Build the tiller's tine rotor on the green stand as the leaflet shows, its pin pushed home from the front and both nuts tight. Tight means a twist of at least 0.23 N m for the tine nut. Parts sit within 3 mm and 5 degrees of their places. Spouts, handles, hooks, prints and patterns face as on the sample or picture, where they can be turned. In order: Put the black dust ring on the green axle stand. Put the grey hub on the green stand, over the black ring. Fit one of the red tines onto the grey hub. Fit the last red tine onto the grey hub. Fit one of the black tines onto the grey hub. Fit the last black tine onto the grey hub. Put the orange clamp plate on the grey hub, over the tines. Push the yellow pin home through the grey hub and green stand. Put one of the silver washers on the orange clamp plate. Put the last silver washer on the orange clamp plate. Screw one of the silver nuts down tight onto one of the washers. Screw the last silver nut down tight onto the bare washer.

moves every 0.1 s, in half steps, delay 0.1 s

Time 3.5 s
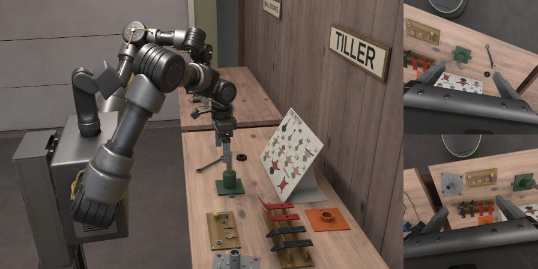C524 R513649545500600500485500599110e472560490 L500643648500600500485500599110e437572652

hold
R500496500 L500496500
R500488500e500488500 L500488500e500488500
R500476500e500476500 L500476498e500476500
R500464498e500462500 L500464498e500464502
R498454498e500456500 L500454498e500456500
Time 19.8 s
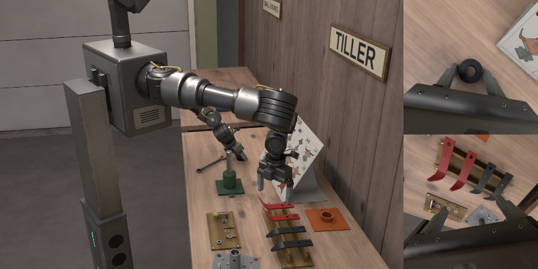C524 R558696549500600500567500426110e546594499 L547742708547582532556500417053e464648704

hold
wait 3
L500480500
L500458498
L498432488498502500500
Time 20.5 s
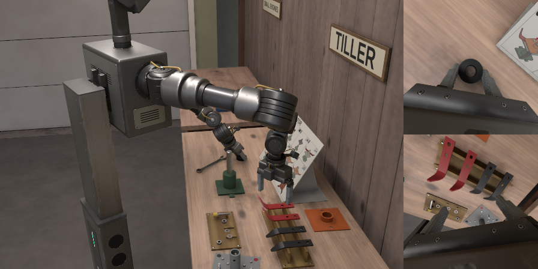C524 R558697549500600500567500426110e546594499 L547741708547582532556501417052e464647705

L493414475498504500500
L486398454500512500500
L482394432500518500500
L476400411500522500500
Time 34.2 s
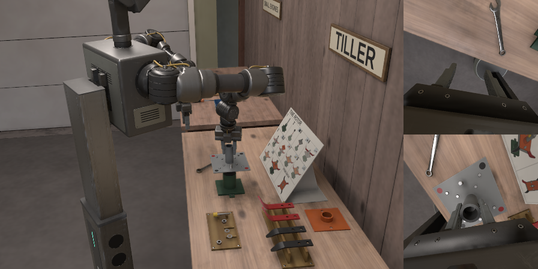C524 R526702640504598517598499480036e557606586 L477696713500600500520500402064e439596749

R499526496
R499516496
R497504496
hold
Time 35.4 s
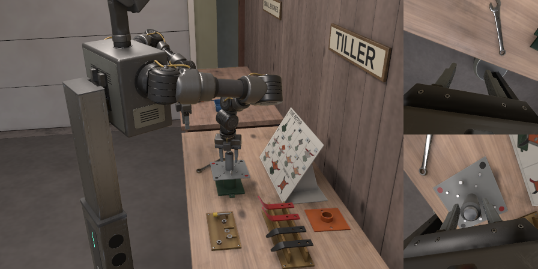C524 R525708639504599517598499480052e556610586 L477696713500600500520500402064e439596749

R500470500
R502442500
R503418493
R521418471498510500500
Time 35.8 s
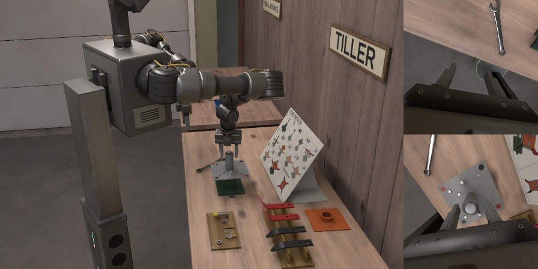C524 R526700639504599517598499480052e557606586 L477696713500600500520500402064e439596749

R549446433496526501500e529446431
R570482404496544501494e531472402
R579514390498558500500e526500387
R578534390498568500500e515520393
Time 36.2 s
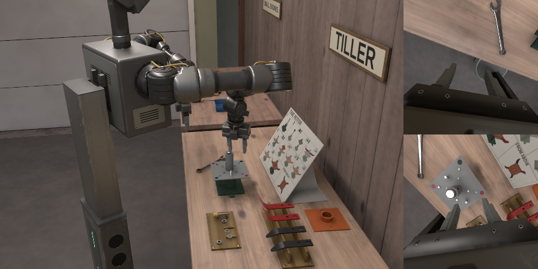C524 R536691625507599514591499459050e562595573 L477696713500600500520500402064e439596749

R574544395498574500500e509526396
R573546399500576498500e501524406
R572548402499574496500e496526411
R573552399501574494500e492530410
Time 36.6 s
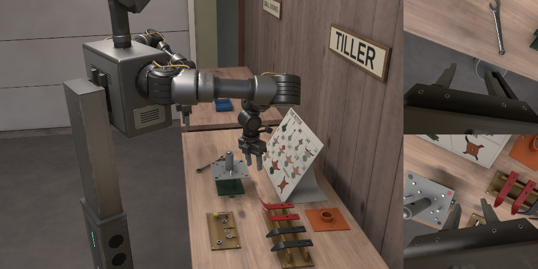C524 R551700603513599508559499419046e563600552 L477696713500600500520500402064e439596749

R573554399503570493500e487530409
R566558405503560495500e484532420
R557562419503548495500e483532438
R540558445503532495500
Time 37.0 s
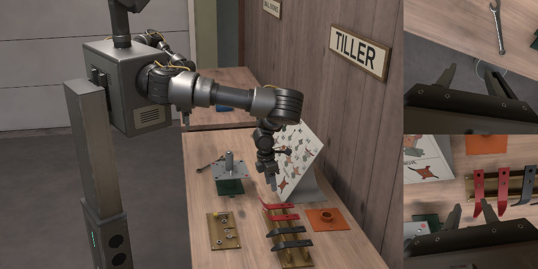C524 R565712584519598502517499401046e561606534 L477696713500600500520500402064e439596749

R523552471501516496500
R509536492
R502518500
hold
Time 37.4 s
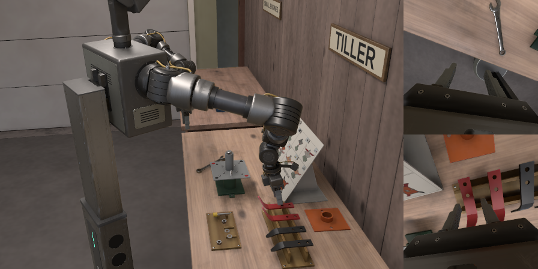C524 R569721578521598501506500400046e558612530 L477696713500600500520500402064e439596749

hold
hold
hold
R498500502
R499500504
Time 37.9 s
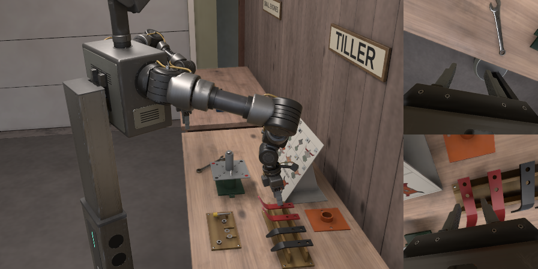C524 R569721578521598501506500400046e558612530 L477696713500600500520500402064e439596749

hold
hold
hold
R497516505
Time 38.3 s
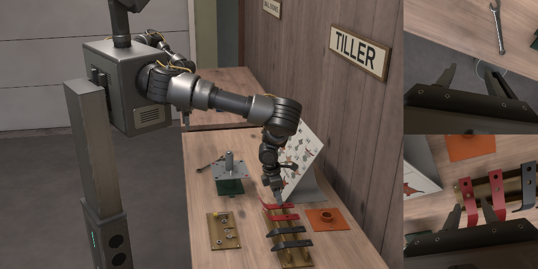C524 R569721578521598501506500400046e558612530 L477696713500600500520500402064e439596749

R493532507500502500500
R493538507
R498532502
R500520500
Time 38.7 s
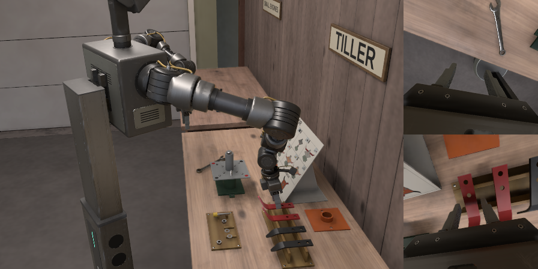C524 R568727580521598501505500400046e558616533 L477696713500600500520500402064e439596749

hold
hold
R500498500500500500474
hold
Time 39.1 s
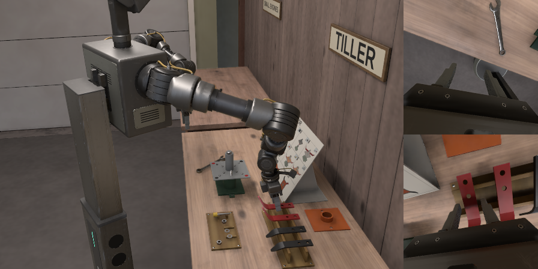C524 R568729579521598501505500400046e558618533 L477696713500600500520500402064e439596749

hold
hold
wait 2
R498482500
R496464503500498500500
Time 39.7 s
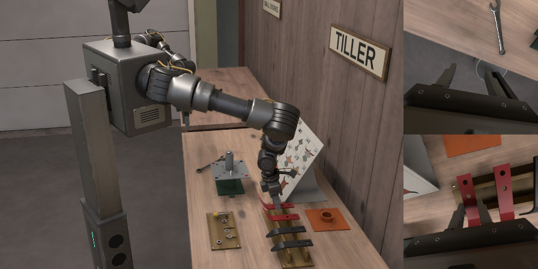C524 R568729579521598501505500400030e558618533 L477696713500600500520500402064e439596749

R491450516500484500500
R482448532500466500500e511462506
R477452548500446500500
R472464555500430500500
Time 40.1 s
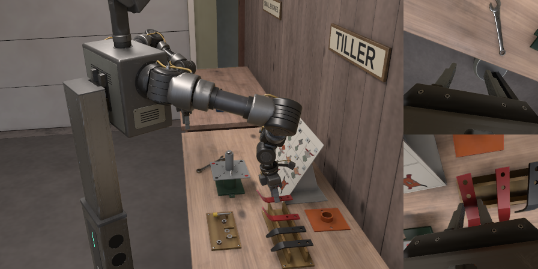C524 R566720582521598503517500401030e559612533 L477696713500600500520500402064e439596749

R471474557500420500500
R470480553500418502500
R471482549500418502500
R471484547500420500500e507484523
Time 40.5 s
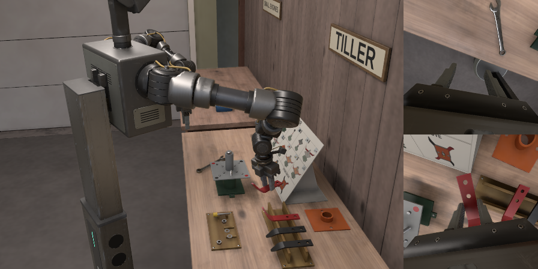C524 R560714595515598514570500428030e561608537 L477696713500600500520500402064e439596749

R472484544500418500500e508480527
R472486544500418500500e507482533
R472488544500418500500e506486538
R472488544500418500500e505488544
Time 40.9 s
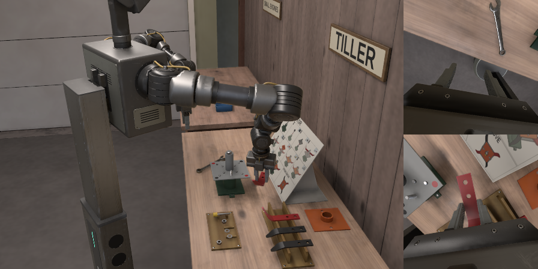C524 R555711604505598520598500478030e562604544 L477696713500600500520500402064e439596749

R471488547500416500500e503494546
R471490547500418500500e501502547
R467494550500420502500e501500553
R468498552500422502500e499494566
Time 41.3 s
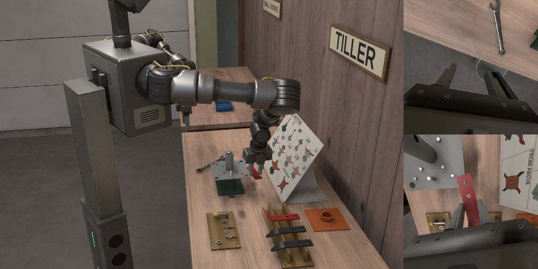C524 R549709614493598519594500535030e563604554 L477696713500600500520500402064e439596749

R467504550500432500500e496494572
R472514543500444500500
R481524528500466500500
R493528514502486500500
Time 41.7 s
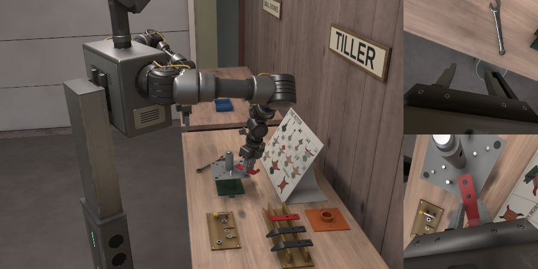C524 R543711623485598514569501572030e562604567 L477696713500600500520500402064e439596749

R498520502502496500500
hold
R500500498
hold
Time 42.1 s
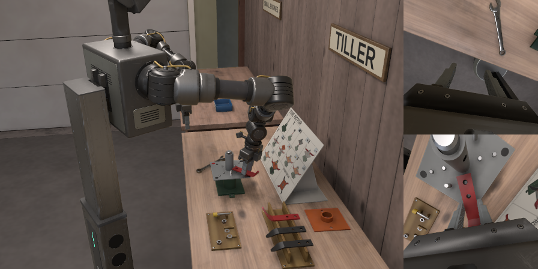C524 R543715624484598514566500575030e562606568 L477696713500600500520500402064e439596749

hold
R500506502
R500512502
R500516500500498500500
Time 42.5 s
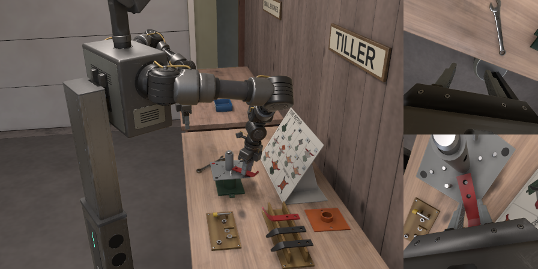C524 R542716624484598514566500575030e561608568 L477696713500600500520500402064e439596749

R500514500
R500508500
hold
hold
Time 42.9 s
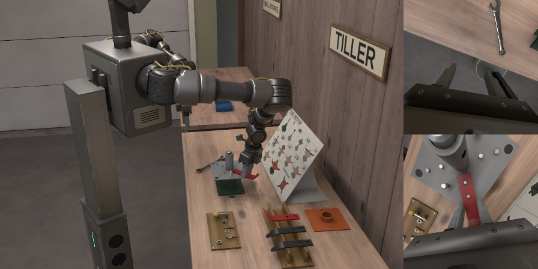C524 R543718624484598514566500575030e561609569 L477696713500600500520500402064e439596749

hold
R498502500500500500511
hold
hold
hold
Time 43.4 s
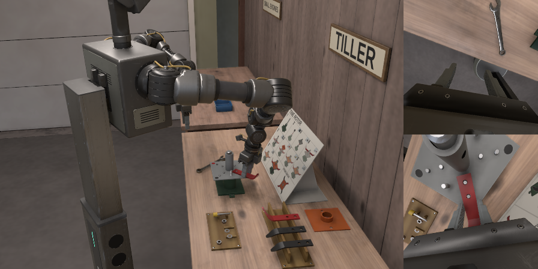C524 R542718624484598514566500575032e561609569 L477696713500600500520500402064e439596749

R502496500
R502480500
R501458496500502500500
R505434487498508500500
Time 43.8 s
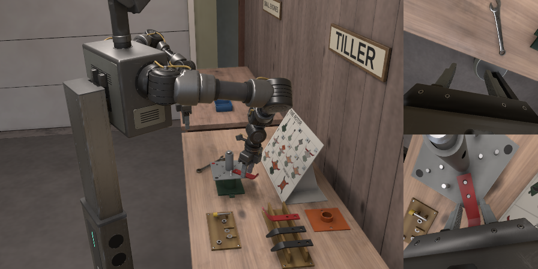C524 R543717624484598514566500575041e561608569 L477696713500600500520500402064e439596749

R512420469496520499500
R525426442491546498500
R534444417487572498506e508454421
R540470404485590499500e503474416
